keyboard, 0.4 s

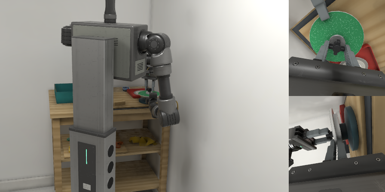R 67 585 2072, -11 0 99, 0 100 0, 6. L 57 549 2150, 0 100 0, -88 0 47, 41. Base. Camera 651, 1 27 96, 100 -4 0

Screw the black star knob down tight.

R> x6 L> d1 e11 x40
